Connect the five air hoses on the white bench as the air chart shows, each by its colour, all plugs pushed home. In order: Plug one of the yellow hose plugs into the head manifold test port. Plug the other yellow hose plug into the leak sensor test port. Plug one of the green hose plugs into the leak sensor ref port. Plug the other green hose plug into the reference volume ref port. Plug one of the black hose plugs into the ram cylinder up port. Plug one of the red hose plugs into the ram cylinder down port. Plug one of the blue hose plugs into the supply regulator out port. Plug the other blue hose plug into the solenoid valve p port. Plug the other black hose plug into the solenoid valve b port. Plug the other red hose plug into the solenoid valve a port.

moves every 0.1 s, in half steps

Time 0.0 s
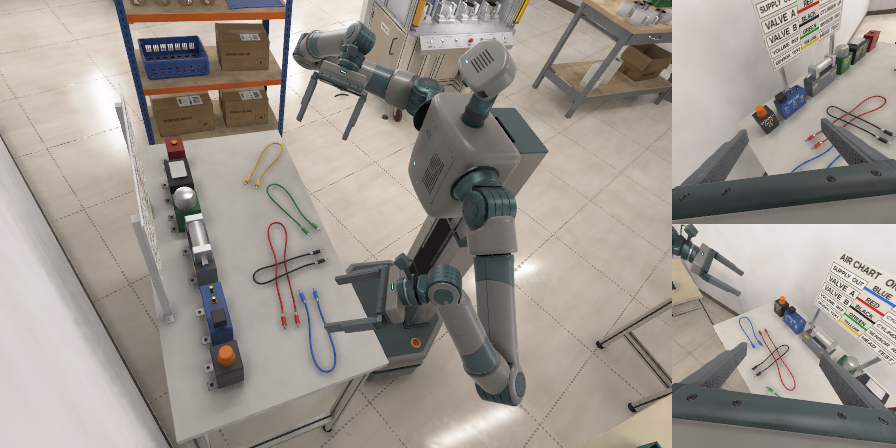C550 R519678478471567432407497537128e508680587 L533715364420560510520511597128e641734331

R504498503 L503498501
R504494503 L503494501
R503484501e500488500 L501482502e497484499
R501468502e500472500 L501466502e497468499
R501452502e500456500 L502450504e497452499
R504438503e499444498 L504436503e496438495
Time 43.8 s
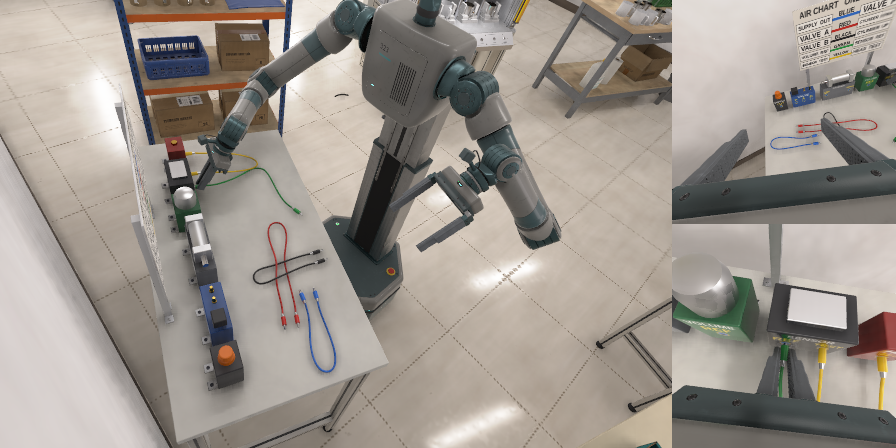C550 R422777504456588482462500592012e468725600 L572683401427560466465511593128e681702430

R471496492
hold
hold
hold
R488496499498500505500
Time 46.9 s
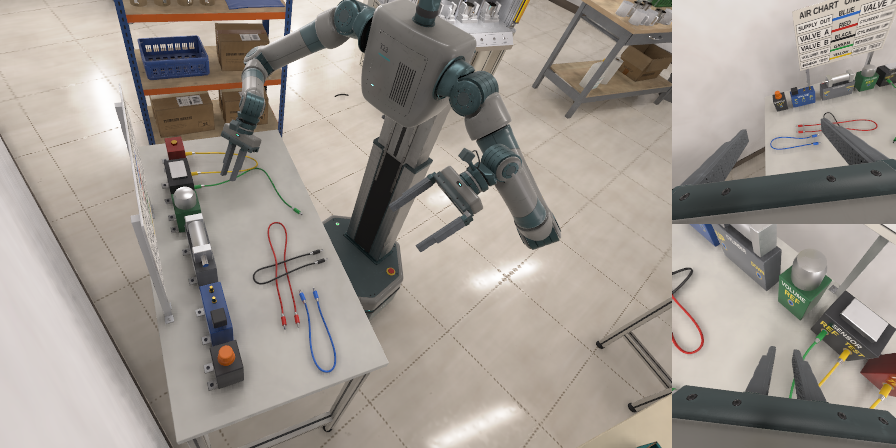C550 R447763506474587459415500553029e462714618 L572683401427560466465511593128e681702430

R562502499499450498500
R559500498499450498500
R559500498500450500500
R559500498500450500500
R560500500500450500500
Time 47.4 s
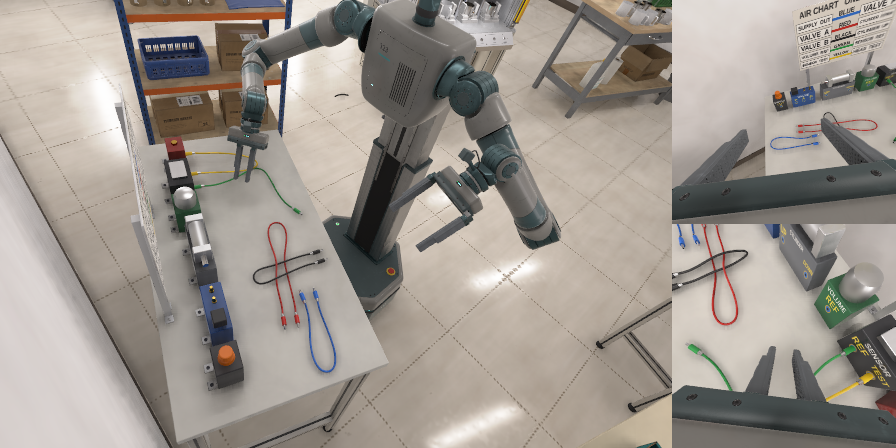C550 R460764505491587452401500517029e460710622 L572683401427560466465511593128e681702430

R560502500499450498500
R559500498499448498500
R560500500499448498500
R562500499500450500500
R562502499500450500500
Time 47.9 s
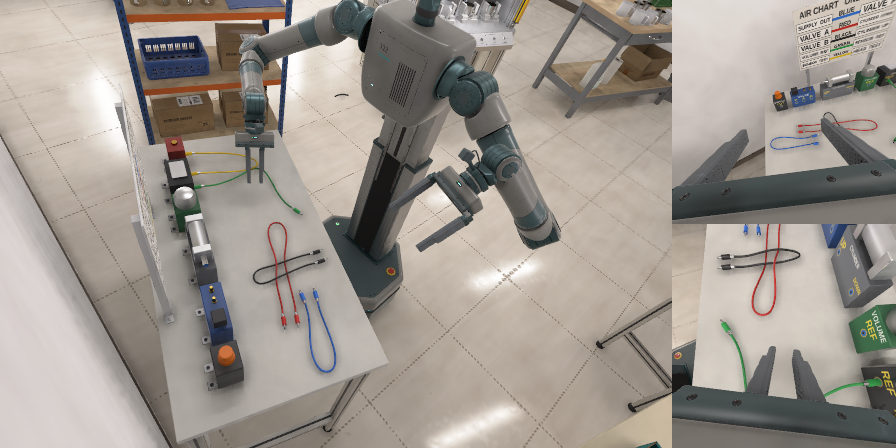C550 R472764504509587452402500482029e458707621 L572683401427560466465511593128e681702430

R564502498500450500500
R564502498500450500500
R565500497500450500500
R570502497500448500500
R572504498500448500500
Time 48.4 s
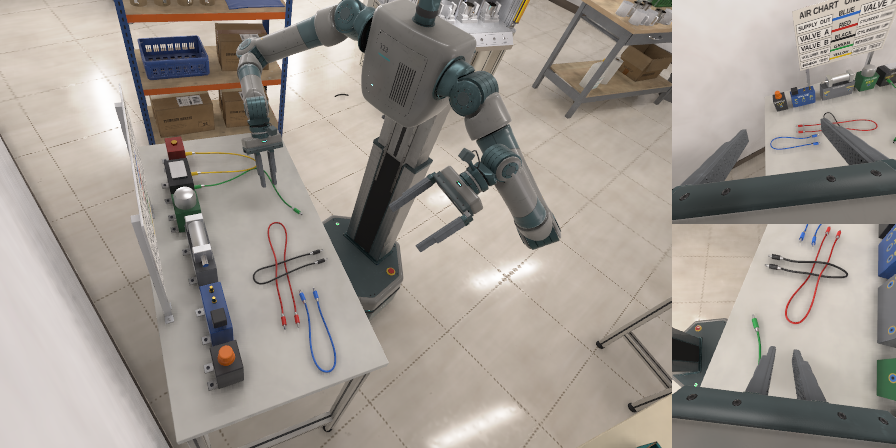C550 R484765503523588457412499452029e456707616 L572683401427560466465511593128e681702430

R576506496502450499500e490506452
R577512493501452497500e494512447
R574518493500454500500
R564526491500462500500
R551532491500472500500
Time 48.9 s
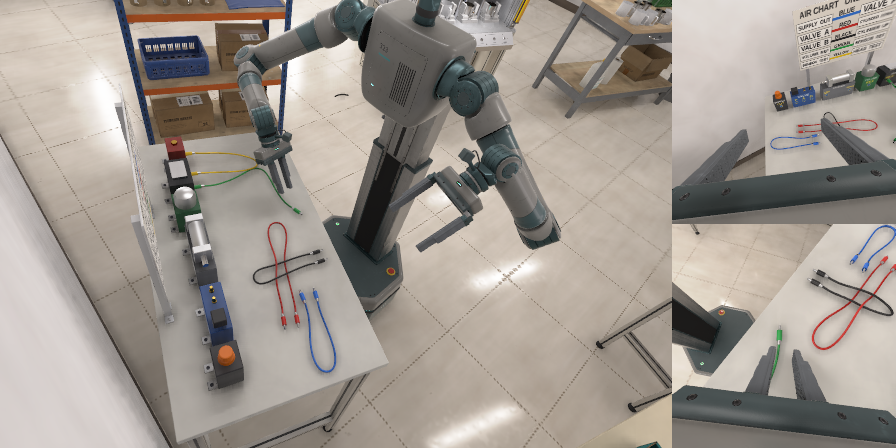C550 R500768502536588469435500424029e455710606 L572683401427560466465511593128e681702430

R534530492
R518520496500492500500
hold
hold
hold
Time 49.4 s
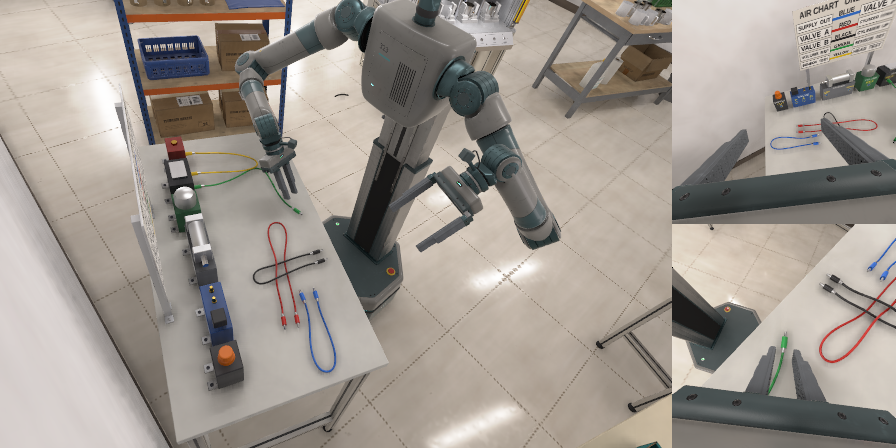C550 R504772501539588472441500419029e457713602 L572683401427560466465511593128e681702430

hold
R511514495
R522530485
R533556477500502500500
R536570473
R531564481
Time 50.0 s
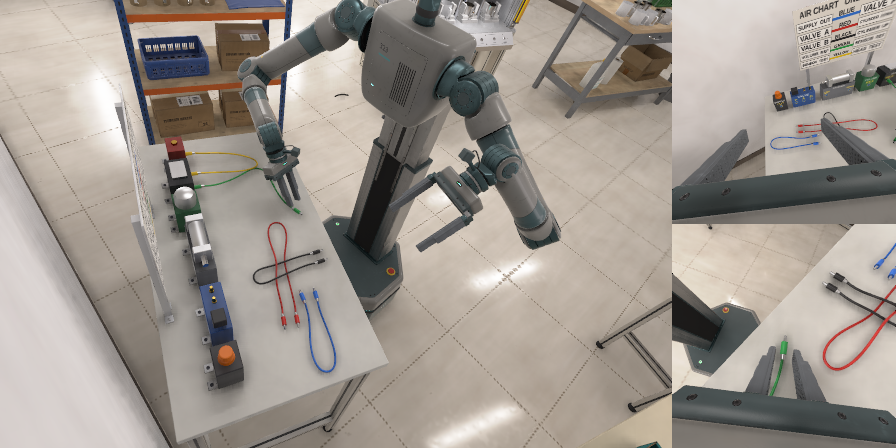C550 R507778498539588472441500420029e460718599 L572683401427560466465511593128e681702430

R519544489
R507524496
R503512501498500501482
R501512502
R501514502
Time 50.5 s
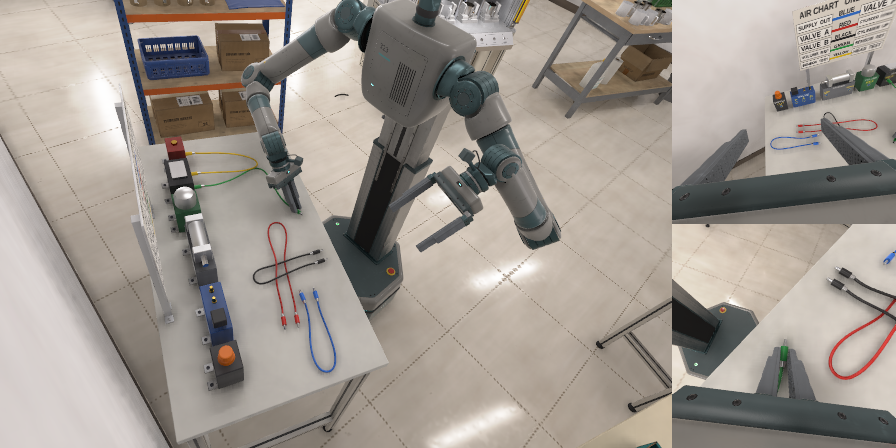C550 R511786496539588471440500420013e463721597 L572683401427560466465511593128e681702430

R499516503
hold
hold
hold
R499484503500502500493
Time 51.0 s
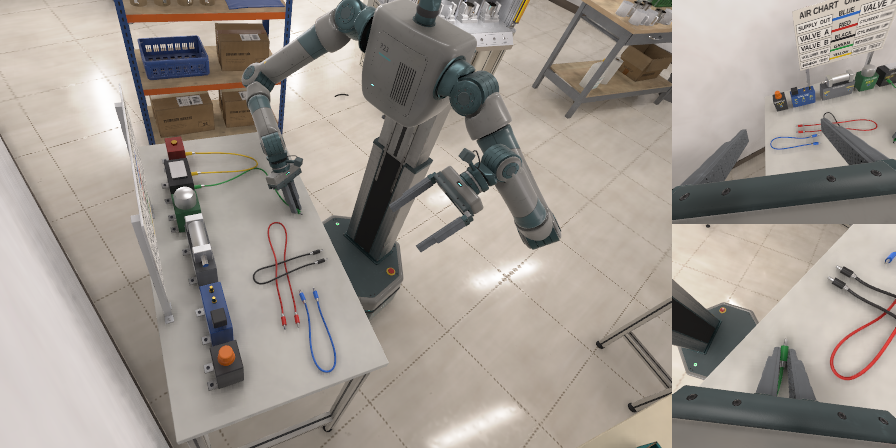C550 R511787496539587471440500420013e463721597 L572683401427560466465511593128e681702430

R499460503500504500493
R496432500500518500493
R489418501500532500500
R479420499500542500500
R470430499500548500500
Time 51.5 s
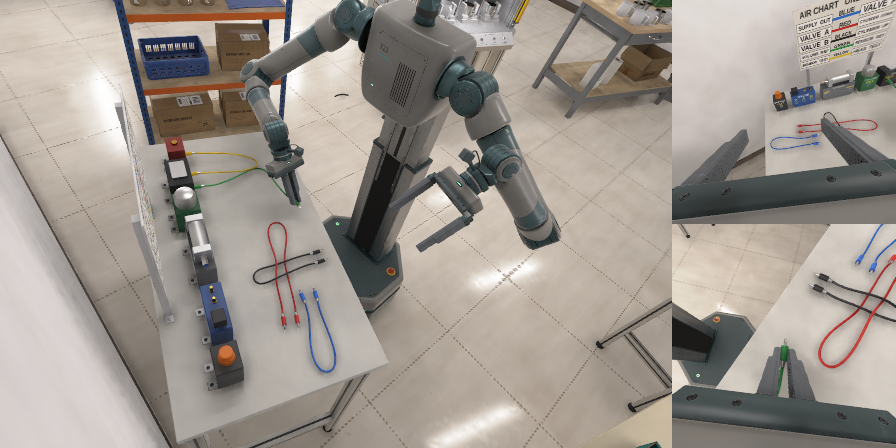C550 R508774495533588465427500431012e461719600 L572683401427560466465511593128e681702430

R457444494500550500500
R448458494500552500500
R445472492500552500500
R443482492500550500500
R443490492498550501500
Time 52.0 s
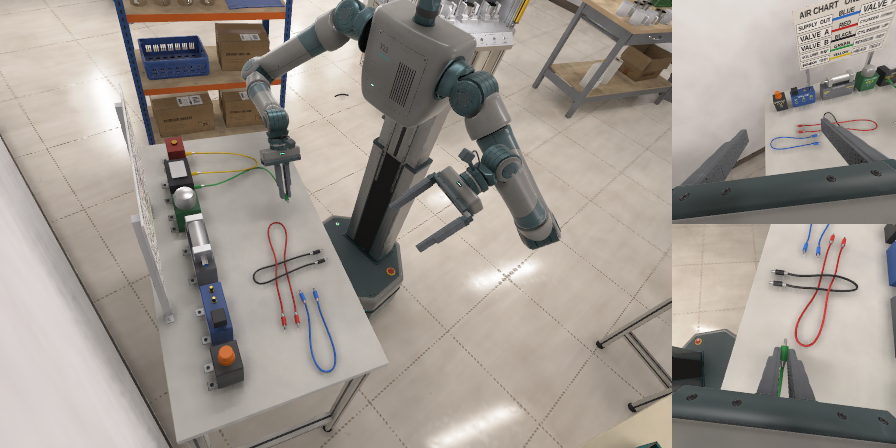C550 R498767493519588456408501461012e462719604 L572683401427560466465511593128e681702430

R443494492498550501500
R443498492500552500500
R445498492500552500500
R445500493500552500500
R445498493499552503500
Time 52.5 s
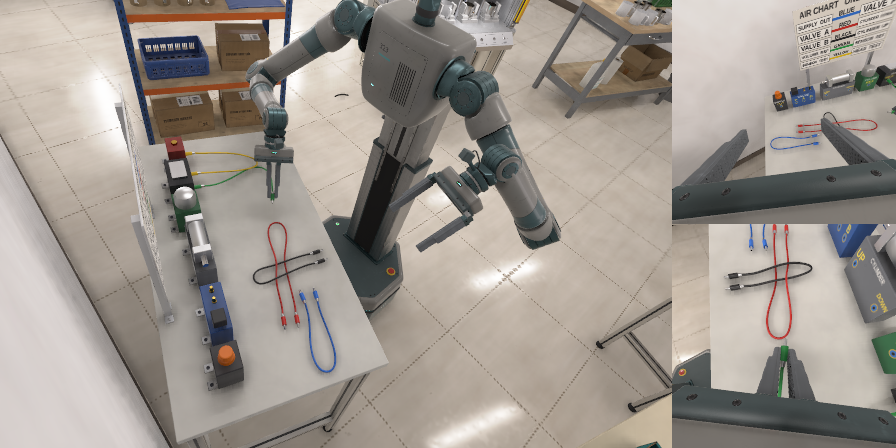C550 R488767491505588452400501492012e466722605 L572683401427560466465511593128e681702430

R446498495501552502500
R445498493501552502500
R447498492500552500500
R445498493500552500500
R445498493498550501500
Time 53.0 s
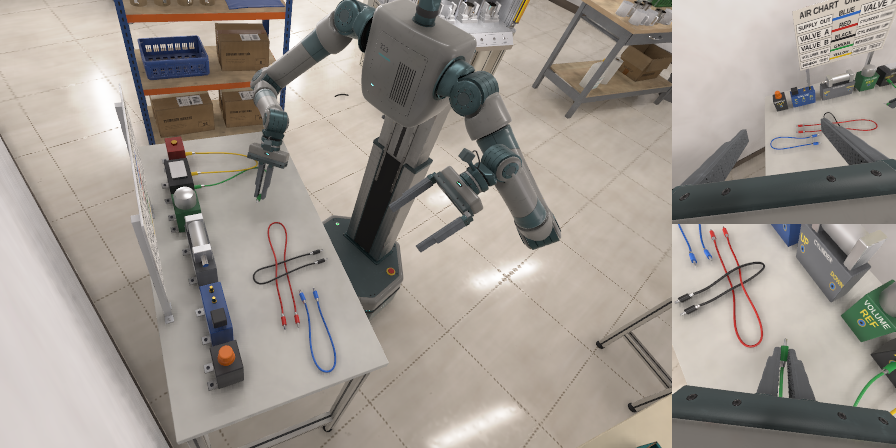C550 R477767490487588454404501528012e470727602 L572683401427560466465511593128e681702430

R445498493499550503500
R445498493501552502500
R444498494501552502500
R443498492500552500500
R440498491500552500500
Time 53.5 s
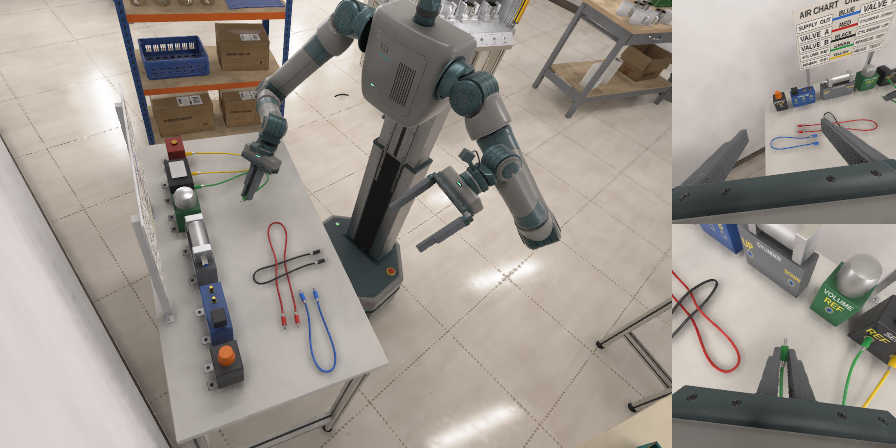C550 R464767487470588462422501562012e475732595 L572683401427560466465511593128e681702430

R438500492500552500500e500502449
R436502491501552502500e475482450
R431506491501550502500e458466451
R430512490501550502500e454460451
R432524489500546500500e460464455
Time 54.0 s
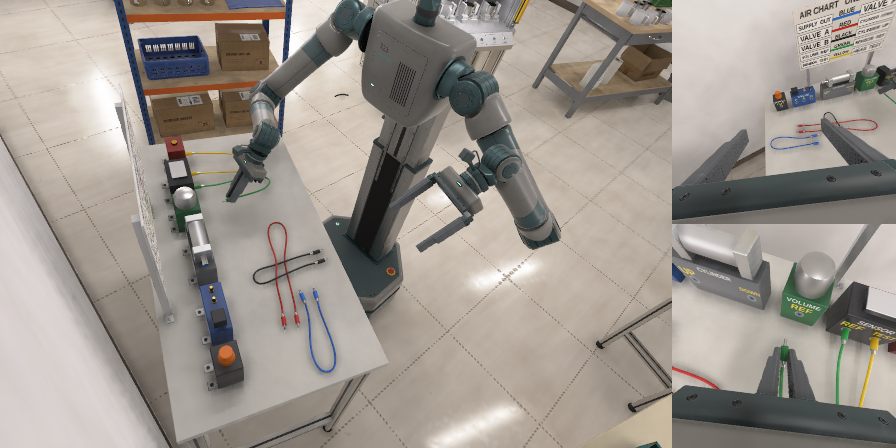C550 R451769485459588475448500586012e471729585 L572683401427560466465511593128e681702430

R437536489500540500500e469470459
R448544490498528501500e480480472
R463544492e489488483
R479532497
hold
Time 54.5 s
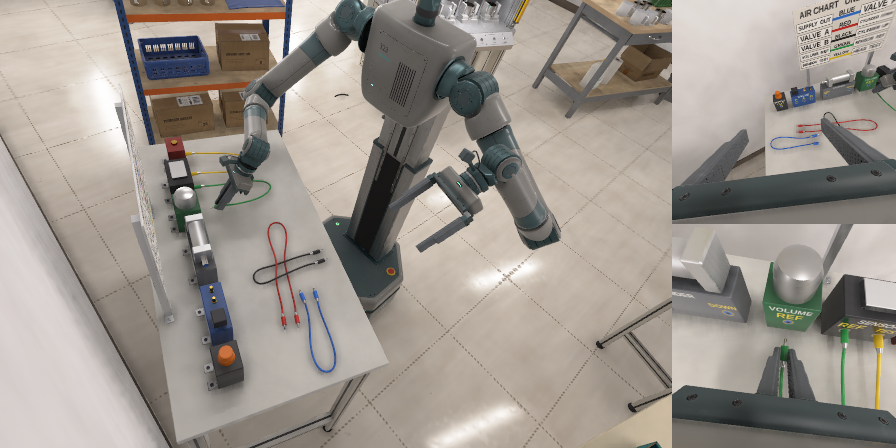C550 R442777482455587482462500593012e467725580 L572683401427560466465511593128e681702430

hold
R499502503
hold
hold
R501498502
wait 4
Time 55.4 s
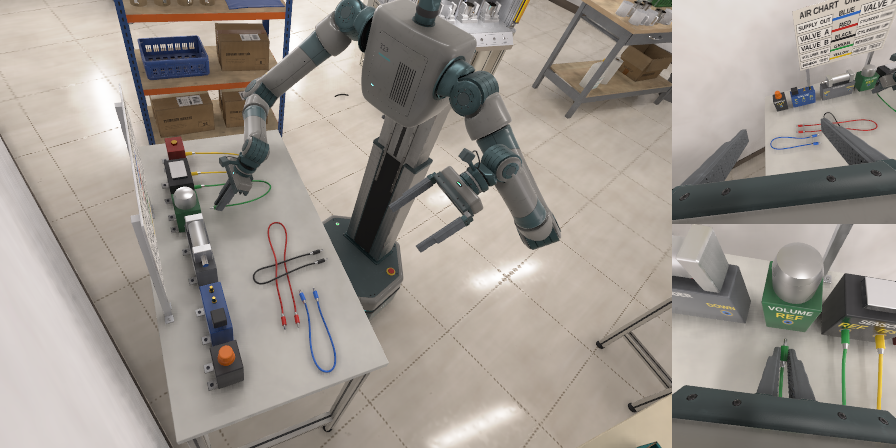C550 R442777483455587481462500593012e467725580 L572683401427560466465511593128e681702430

R485498496e482484491
R471498490e469468486
R461498488501500497500e458456483
R461498488e461454484
R467498492e470466488
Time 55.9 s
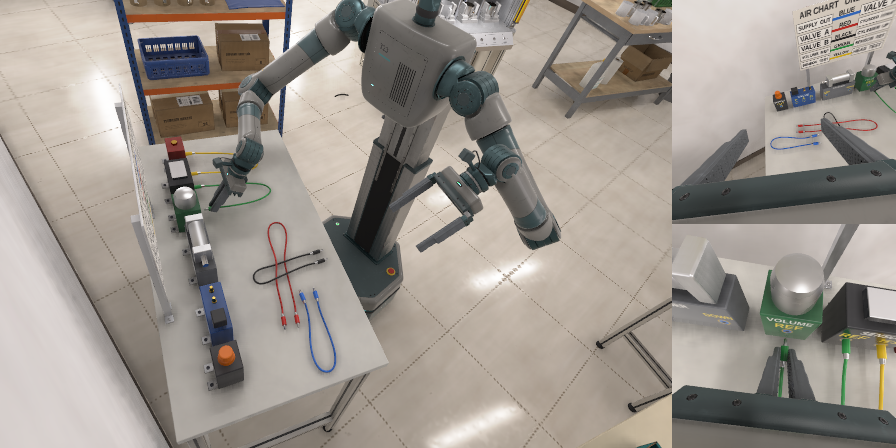C550 R438777481455587482462500593012e462720578 L572683401427560466465511593128e681702430

R475498494500500500500e482478491
R482496495
R485496496
R488496497498500501500
hold
